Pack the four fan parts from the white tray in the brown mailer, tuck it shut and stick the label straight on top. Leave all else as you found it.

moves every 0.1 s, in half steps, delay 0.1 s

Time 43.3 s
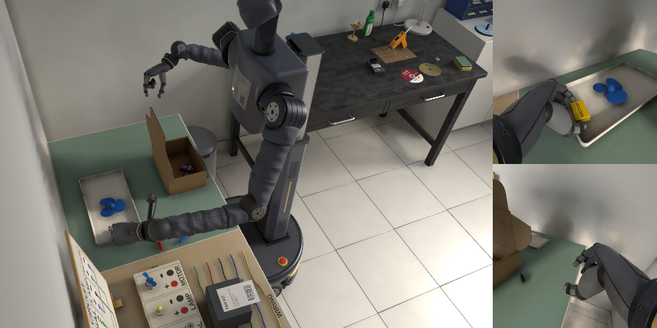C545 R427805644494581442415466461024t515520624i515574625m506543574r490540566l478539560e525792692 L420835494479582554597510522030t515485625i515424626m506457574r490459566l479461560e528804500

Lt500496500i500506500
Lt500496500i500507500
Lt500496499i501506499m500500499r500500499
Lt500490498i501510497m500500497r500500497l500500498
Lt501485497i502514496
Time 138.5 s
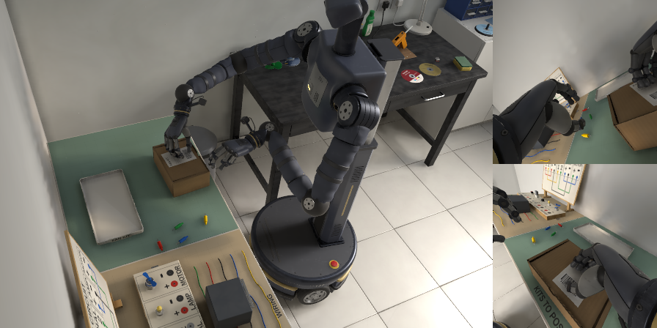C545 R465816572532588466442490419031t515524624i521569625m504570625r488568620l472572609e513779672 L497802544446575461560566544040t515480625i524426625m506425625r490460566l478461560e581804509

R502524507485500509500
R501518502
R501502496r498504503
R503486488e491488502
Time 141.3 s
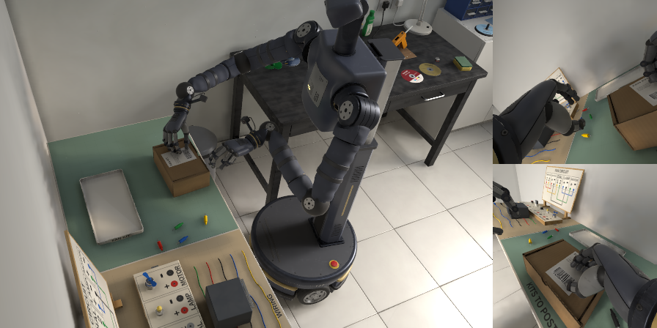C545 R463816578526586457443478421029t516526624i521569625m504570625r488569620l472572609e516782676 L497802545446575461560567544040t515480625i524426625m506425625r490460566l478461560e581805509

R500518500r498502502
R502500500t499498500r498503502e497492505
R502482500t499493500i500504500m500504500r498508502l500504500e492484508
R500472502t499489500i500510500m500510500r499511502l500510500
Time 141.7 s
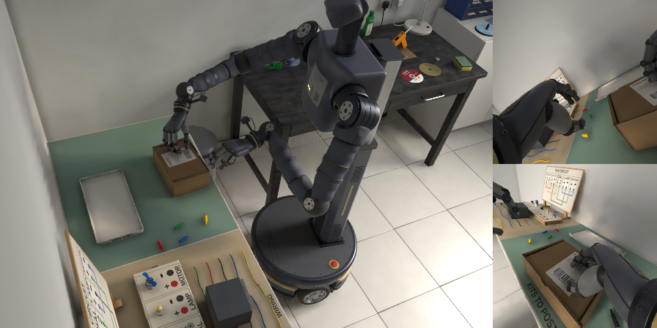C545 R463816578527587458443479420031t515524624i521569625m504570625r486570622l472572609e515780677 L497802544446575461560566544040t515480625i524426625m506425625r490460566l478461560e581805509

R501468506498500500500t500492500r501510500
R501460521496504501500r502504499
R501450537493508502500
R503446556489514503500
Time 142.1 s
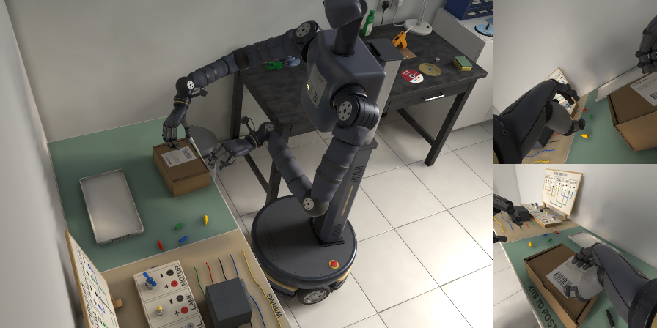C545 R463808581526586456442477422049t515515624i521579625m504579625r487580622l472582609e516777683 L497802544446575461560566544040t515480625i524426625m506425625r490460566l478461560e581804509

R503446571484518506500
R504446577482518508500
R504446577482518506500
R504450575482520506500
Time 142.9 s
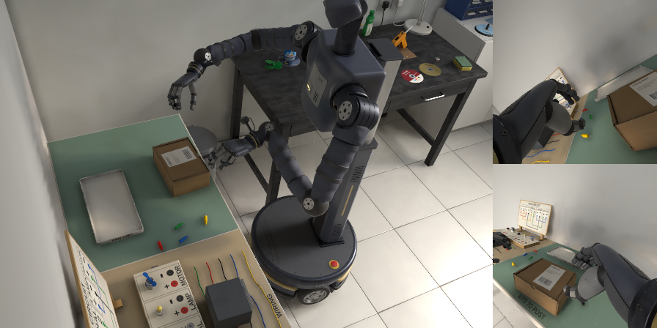C545 R463787608504575434428457446050t515515624i521579625m504580625r488580622l472582609e533770710 L497802544446575461560566544040t515480625i524426625m506425625r490460566l478461560e581805509

hold
hold
hold
hold
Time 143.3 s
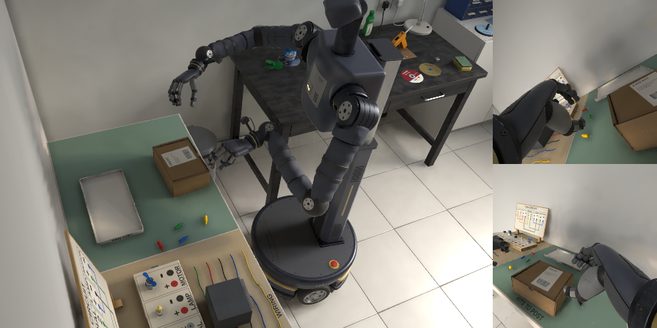C545 R463786609504575433428456447050t515515624i521579625m504580625r488580622l472582609e534770711 L497802544446575461560566544040t515480625i524426625m506425625r490460566l478461560e581805509

hold
hold
hold
hold
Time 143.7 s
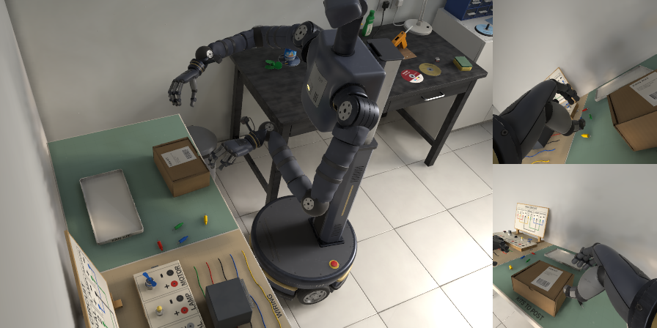C545 R463786610504575433428456447050t515515624i521579625m504580625r488580622l472582609e534770711 L497802544446575461560566544040t515480625i524426625m506425625r490460566l478461560e581805509

hold
hold
hold
hold
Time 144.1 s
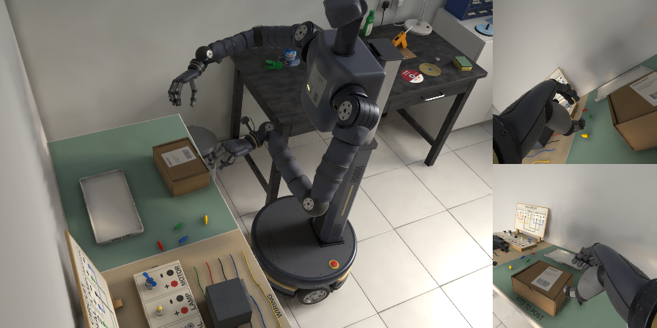C545 R463786610504575433428456447050t515515624i521579625m504580625r488580622l472582609e534770711 L497802544446575461560566544040t515480625i524426625m506425625r490460566l478461560e581805509

done
